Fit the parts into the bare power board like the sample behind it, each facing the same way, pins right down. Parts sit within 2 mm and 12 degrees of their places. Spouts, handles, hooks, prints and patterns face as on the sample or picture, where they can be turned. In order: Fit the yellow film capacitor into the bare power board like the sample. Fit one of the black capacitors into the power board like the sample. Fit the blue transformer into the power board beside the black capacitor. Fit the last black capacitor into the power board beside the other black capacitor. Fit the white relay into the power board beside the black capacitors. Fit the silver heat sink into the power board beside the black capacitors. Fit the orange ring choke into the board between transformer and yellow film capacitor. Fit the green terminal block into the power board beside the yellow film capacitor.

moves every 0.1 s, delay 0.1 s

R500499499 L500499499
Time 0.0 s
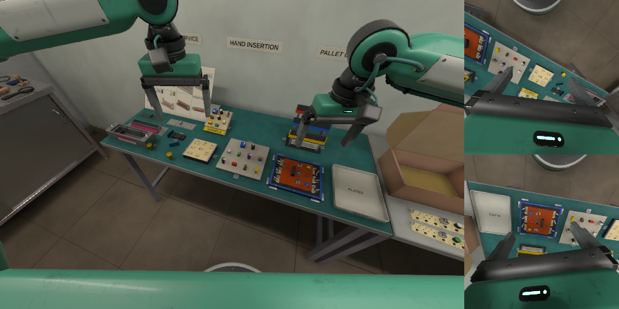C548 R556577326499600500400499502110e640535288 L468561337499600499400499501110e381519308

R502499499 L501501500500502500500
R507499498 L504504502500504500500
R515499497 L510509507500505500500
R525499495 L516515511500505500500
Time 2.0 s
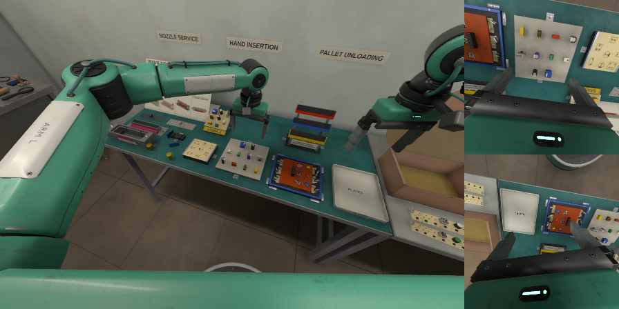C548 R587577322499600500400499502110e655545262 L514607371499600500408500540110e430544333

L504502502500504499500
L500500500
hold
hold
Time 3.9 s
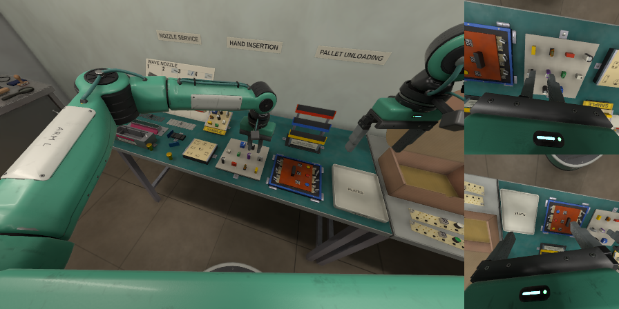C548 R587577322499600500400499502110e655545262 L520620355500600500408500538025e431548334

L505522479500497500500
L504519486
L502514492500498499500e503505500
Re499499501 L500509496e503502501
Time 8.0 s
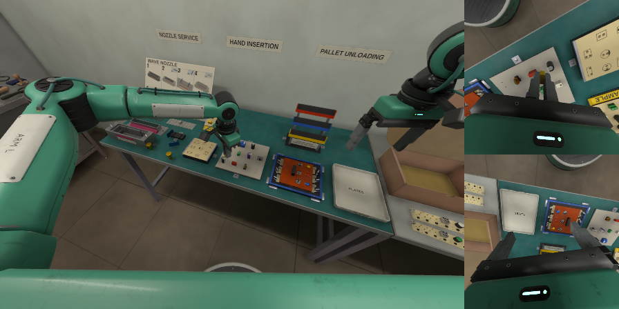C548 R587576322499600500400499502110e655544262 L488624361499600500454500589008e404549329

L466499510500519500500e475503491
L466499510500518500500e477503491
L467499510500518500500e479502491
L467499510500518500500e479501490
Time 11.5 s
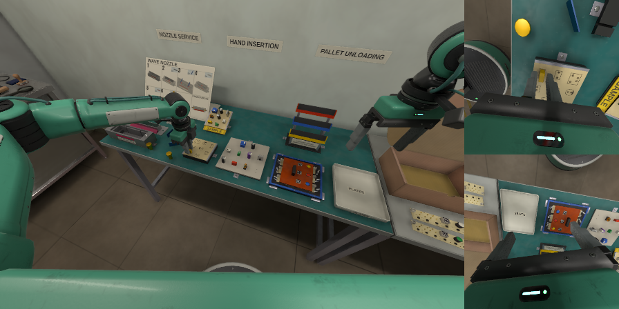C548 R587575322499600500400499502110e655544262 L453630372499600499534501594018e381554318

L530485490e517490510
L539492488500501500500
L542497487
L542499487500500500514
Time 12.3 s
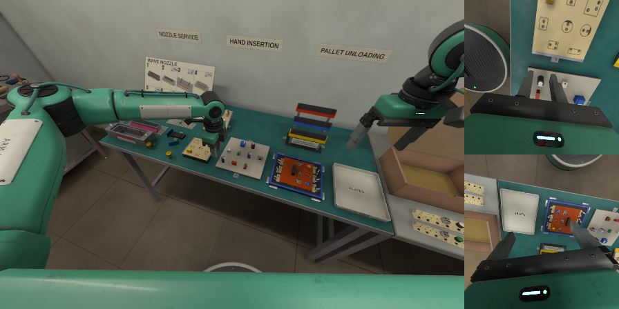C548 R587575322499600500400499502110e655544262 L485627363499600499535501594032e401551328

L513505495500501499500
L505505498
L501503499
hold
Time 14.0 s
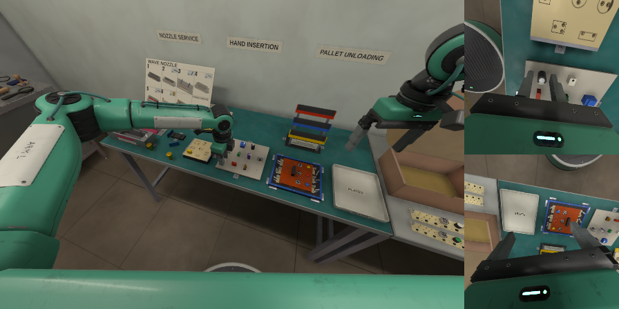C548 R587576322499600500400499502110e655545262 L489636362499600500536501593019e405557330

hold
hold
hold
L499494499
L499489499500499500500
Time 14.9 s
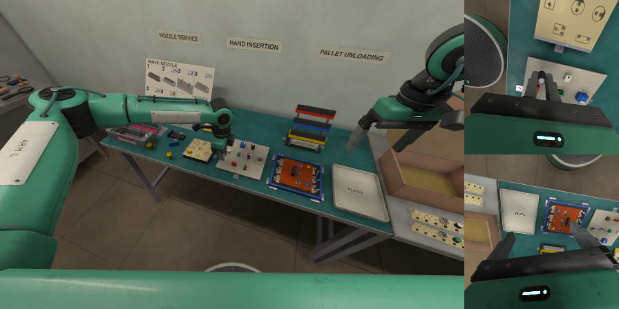C548 R587576322499600500400499502110e655545262 L488629362499600500523501597016e404554329

L491489507500481499500e495493498
L489492510500481500500e495496498
L488494511500482500500e497499499
L489496511500482500500e497500499
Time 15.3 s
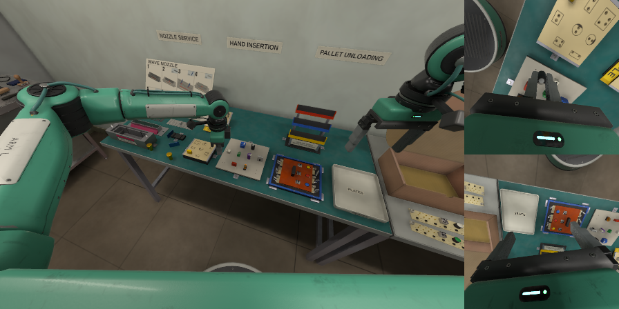C548 R587577322499600500400499502110e655545262 L484626367499600499494501600016e402552328

L489497511500482500500e498498499
L488498511500481500500
L488498511501481500500
L488498511501482500500
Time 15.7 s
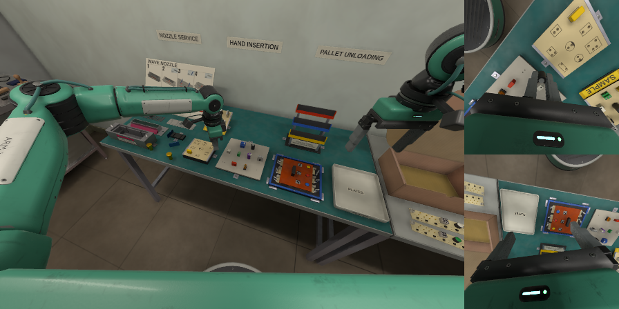C548 R587576322499600500400499502110e655545262 L479625372499600500466500594016e400551327

L488499511500482500500
L488499511500482500500
L488499512500481500500
L488500512500481500500
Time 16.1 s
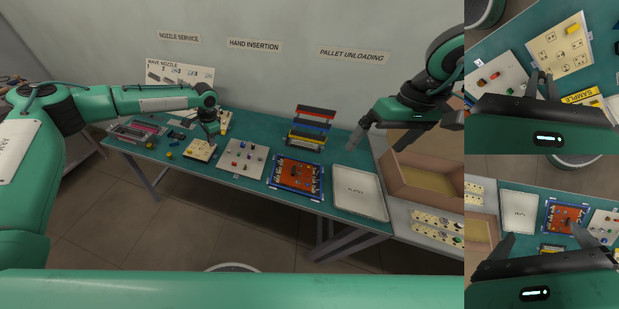C548 R587576322499600500400499502110e655545262 L474625377499600499441500581016e399551327

L488501511500482500500e500500500
L488501510500482500500e500499500
L489501511500481500500e499501499
L489503511500482500500e500505500
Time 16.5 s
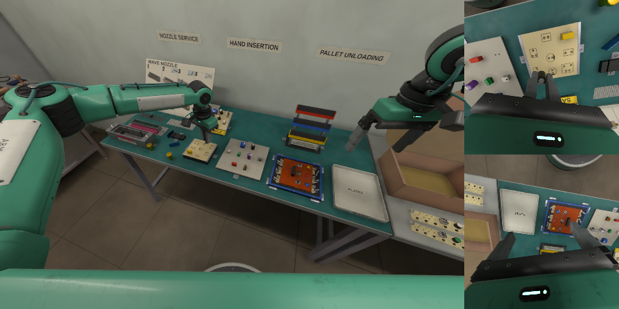C548 R587577322499600500400499502110e655545262 L469626383499600499420500560016e398552327

L490506509500482500500e500505500
L491508508500482500500e502505501
L494509504501486500500e502504501
L497507501501491500500
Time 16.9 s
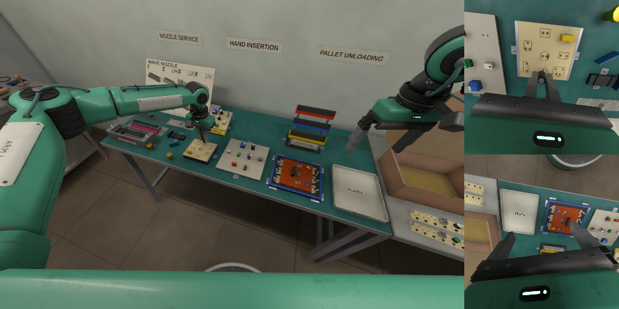C548 R587577322499600500400499502110e655545262 L466630386499600499407500538016e398553327

L499502500500496500500
hold
hold
L500502499
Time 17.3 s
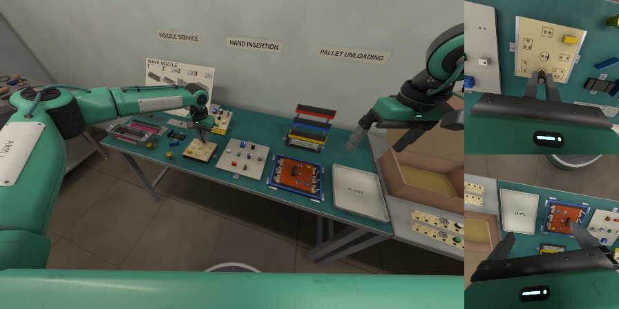C548 R587576322499600500400499502110e655545262 L466630387499600499406500535016e398553327

L500505499
L499506499
L499505499
L499504499500500499500
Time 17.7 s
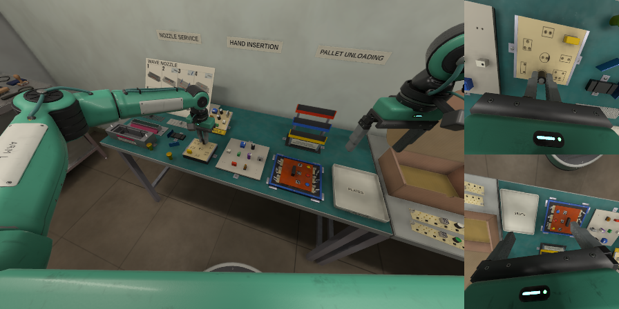C548 R587576322499600500400499502110e655545262 L466633387499600499406500535016e398555327

L500504499
L499506499
L499506498500500500500
L499506498
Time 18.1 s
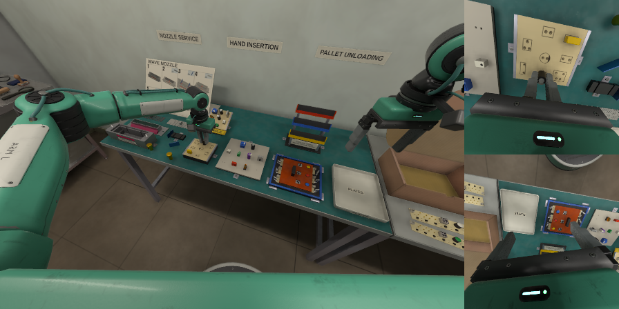C548 R587576322499600500400499502110e655545262 L466633387500600499406500535016e398555327

hold
hold
L499504498
L499502498
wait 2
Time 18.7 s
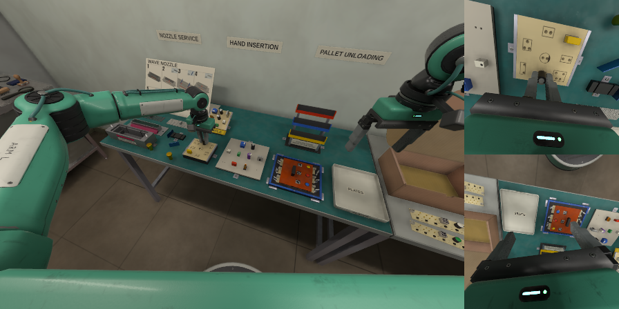C548 R587576322499600500400499502110e655545262 L466633387500600499406500535016e398555327

L499502498500500500511
hold
hold
hold
L500498499
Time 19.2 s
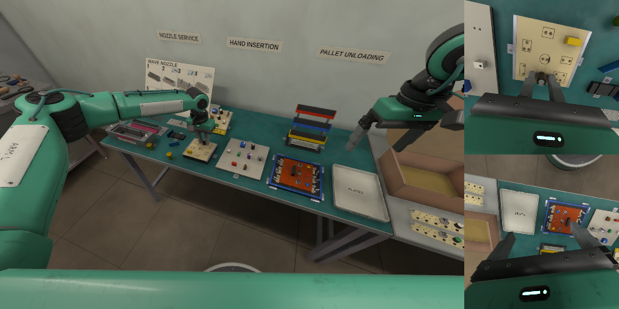C548 R587576322499600500400499502110e655545262 L466634386500600499406500535027e398556327

L500494500
L500488500
L500479499500499500500
L504473498
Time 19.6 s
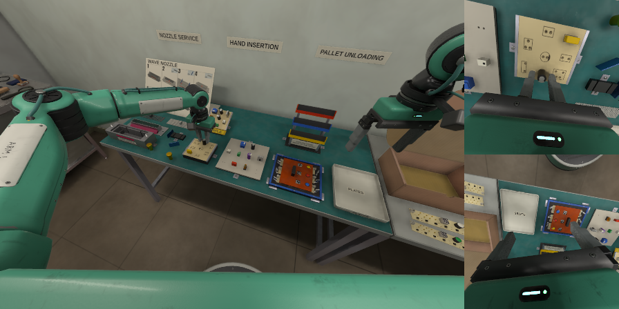C548 R587576322499600500400499502110e655545262 L466629386500600499406500534027e398553327

L521474499500499500500e517488506
L540480499e531490510
L551489499500499500500e540496512
L552496499500499500510e544502512
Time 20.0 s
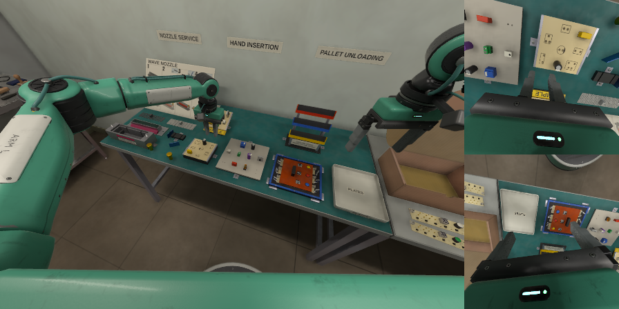C548 R587577322499600500400499502110e655545262 L481621386500600499405500533027e409549330

L553500498e546505510
L551502498e547506508
L544508499501499500500e542510505
L535514499e535513503
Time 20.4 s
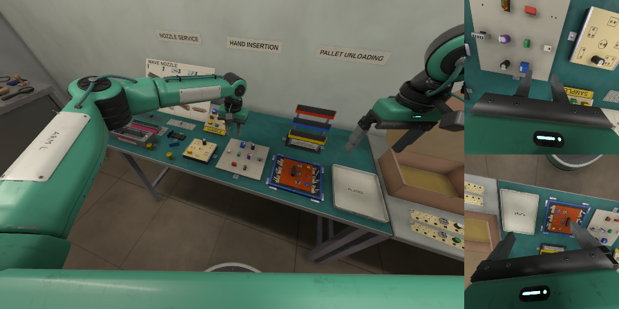C548 R587577322499600500400499502110e655545262 L504622386499600499405499532037e429552334

L522519499500499499500e526512502
L510519499e515511501
L503515499e508511501
L500508499501499500500e504509501
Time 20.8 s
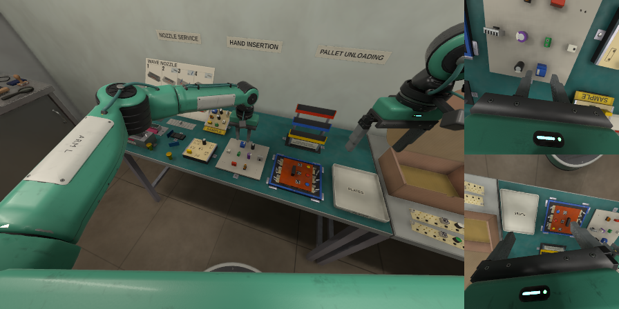C548 R587576322499600500400499502110e655545262 L510630386500600499405500531037e436556334

L499503499e502506500
Le503503501
hold
hold
L499504499500501500500
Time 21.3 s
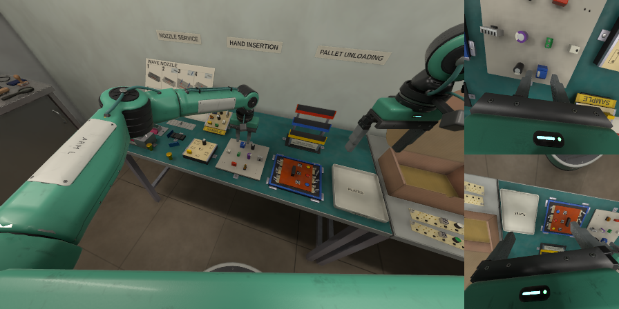C548 R587577322499600500400499502110e655545262 L511632386499600499405500530037e436557334

L500509500
L500511500500501499500
L499510499500502499500
L499507499500502500500
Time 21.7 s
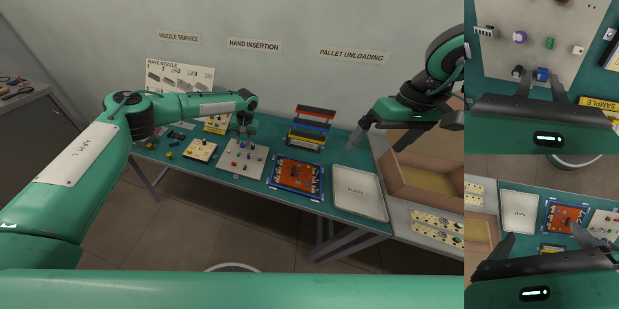C548 R587577322499600500400499502110e655545262 L511636386500600499405500532037e436560334

L499505499
hold
hold
L499499499500500500478
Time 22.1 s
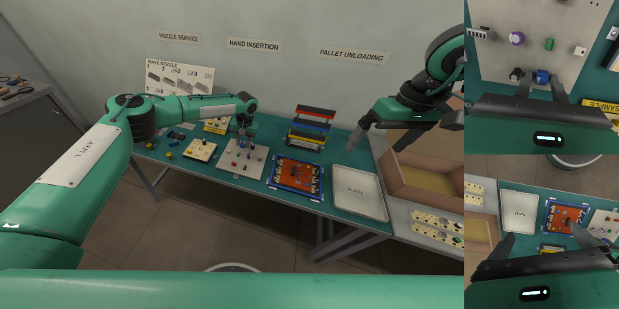C548 R587577322499600500400499502110e655545262 L511638386500600499406500533037e436561334

hold
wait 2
L499498499
L499496499500500500493
L499493499500500500504
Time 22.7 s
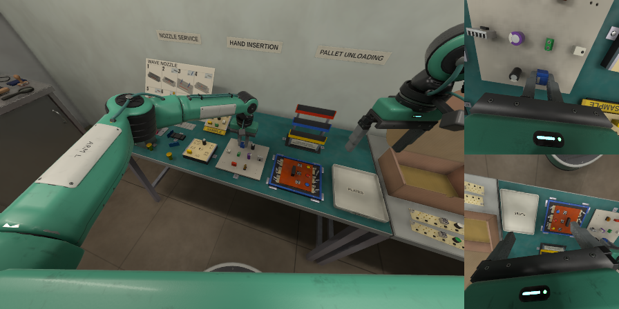C548 R587577322499600500400499502110e655545262 L511638386499600499406500533021e437561334

L499493499
hold
hold
hold
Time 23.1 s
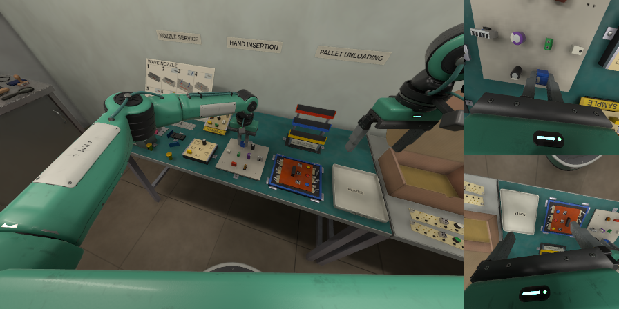C548 R587577322499600500400499502110e655545262 L511636386499600499406500533021e436560334

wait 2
L500494499500505499500
L499488499500510499500e500492500
L496480499501514500500e498489501
L493474499501517500500e494487500
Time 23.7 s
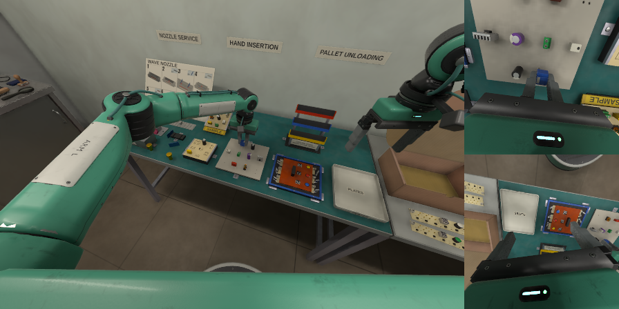C548 R587577322499600500400499502110e655545262 L510633386500600499409500542021e435557334

L485477500500518500500
L477483501500518500500
L472490501500518500500
L470494501500518500500
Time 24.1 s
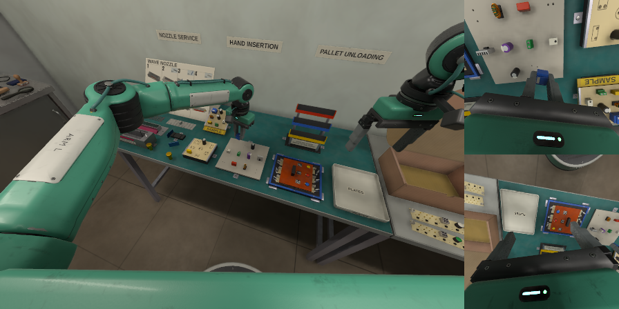C548 R587576322499600500400499502110e655545262 L503624387500600500425500566021e426553334

L470497500500518500500
L470499500500518500500
L470499501500519500500e479498496
L470499501500519501500
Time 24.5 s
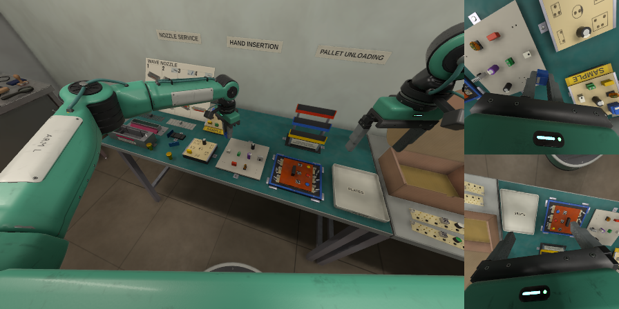C548 R587576322499600500400499502110e655545262 L490623387500600499447501585021e415552332

L470498501500518501500
L470500500500518500500
L470499501500518500500
L470499501500518500500
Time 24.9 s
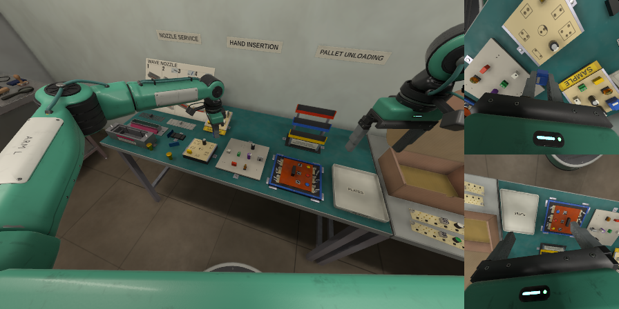C548 R587576322499600500400499502110e655545262 L477624388500600499473501596021e405553329

L470499501500518500500e481499493
L470500501500518500500e482499493
L470502501500519500500e483501493
L473507500500519500500
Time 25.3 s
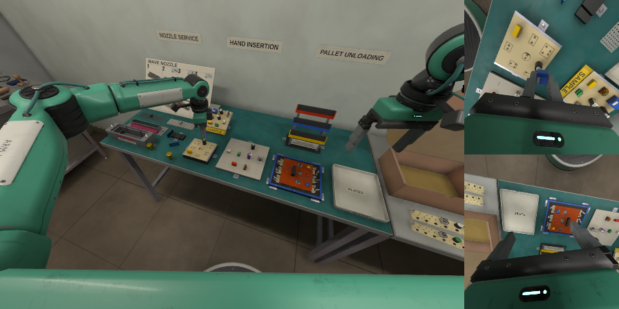C548 R587577322499600500400499502110e655545262 L464624389500600499501501600021e396553326

L482513500500518500500
L492518500500517500500
L498515500501514500500
L499509499501509500500
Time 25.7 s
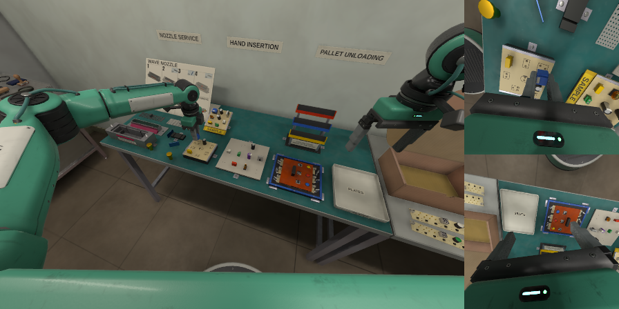C548 R587576322499600500400499502110e655545262 L457630389500600499528501596021e393557325

L499503499500505500500
hold
hold
hold
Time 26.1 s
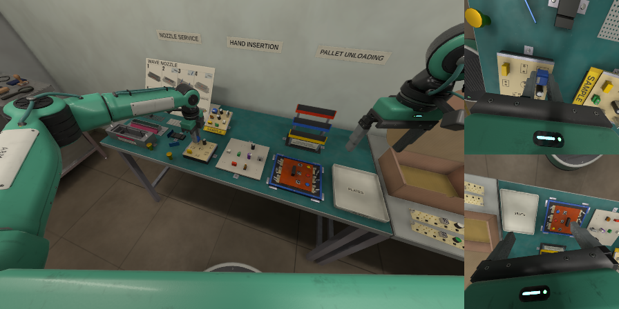C548 R587576322499600500400499502110e655545262 L457632389500600499534501594021e393557325

L500501498
L500503498
L499504499
L499505499
L499505499
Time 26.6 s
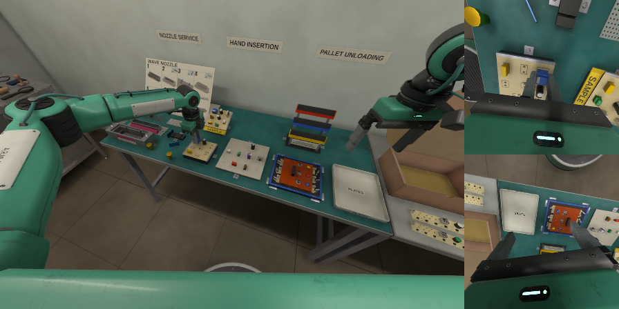C548 R587576322499600500400499502110e655545262 L457634389500600499534501594021e393558325

L499504499
hold
hold
L499502499500500499510
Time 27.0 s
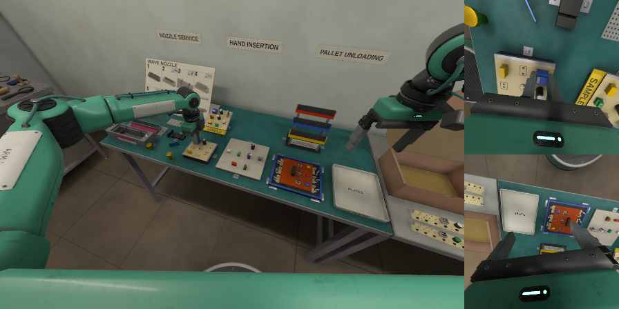C548 R587576322499600500400499502110e655545262 L457635389500600499534501594021e393559325

hold
hold
hold
L500496499
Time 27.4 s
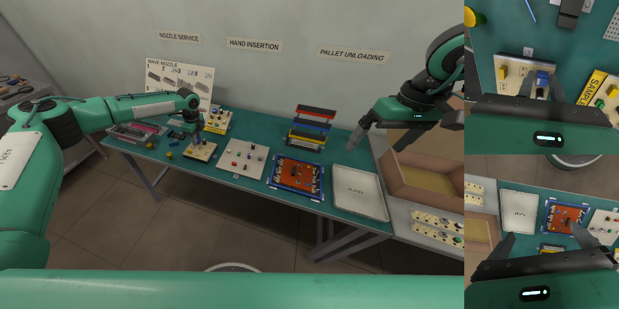C548 R587576322499600500400499502110e655545262 L457635389500600499534501594031e393559325

L500491499
L502485499
L507477498e506488503
L518478497e513487506
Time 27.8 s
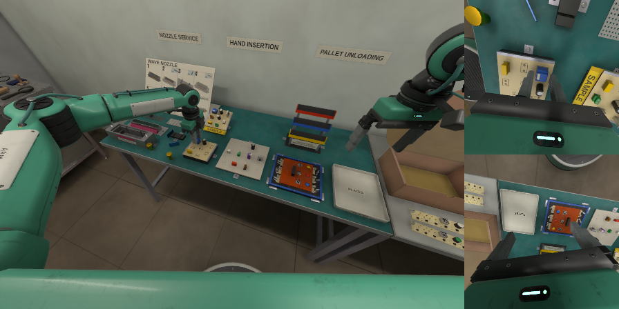C548 R587576322499600500400499502110e655545262 L459629389500600499534501594031e394556325

L532485496
L540494495
L544498494
L543499494500500500503
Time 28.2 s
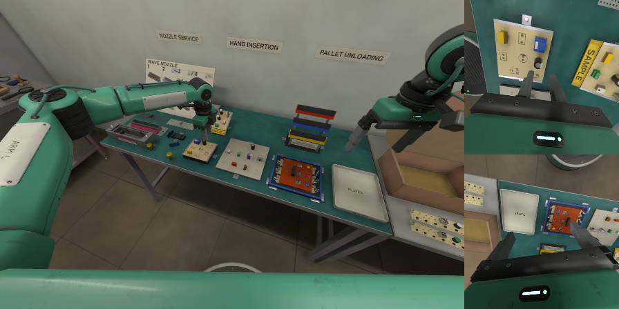C548 R587577322499600500400499502110e655545262 L475626387500600499534501594031e404555329

L544499494e534500509
L544499494e537499509
L543499494e536502507
L543499494e537505506
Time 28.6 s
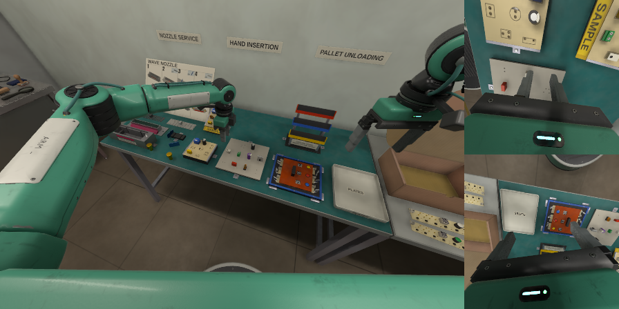C548 R587576322499600500400499502110e655545262 L495626385500600499534501594034e419555333

L543499494e540503505
L542500494
L540500494
L534502495
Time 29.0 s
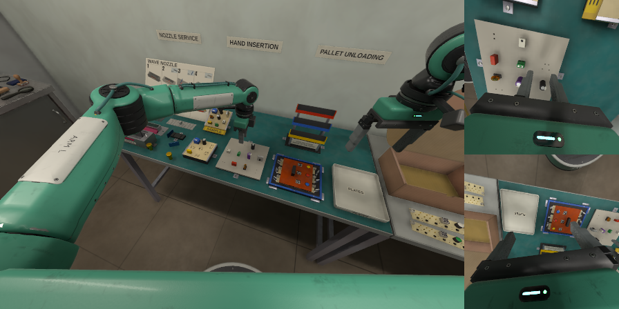C548 R587576322499600500400499502110e655545262 L514626383500600499534501594034e436556334

L524507496
L515510498
L506509499
L501505499500501500500
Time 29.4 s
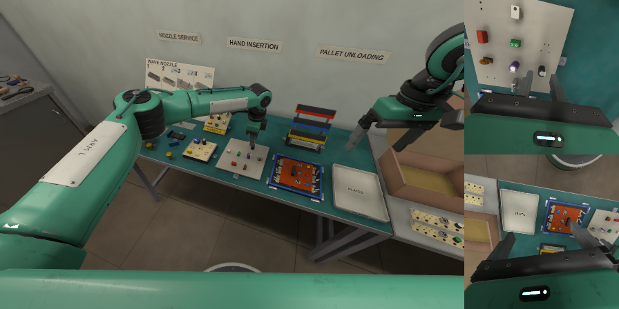C548 R587576322499600500400499502110e655545262 L522630382500600499534501594034e443559334

hold
L499499499
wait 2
L498504499
L498508499501500500500
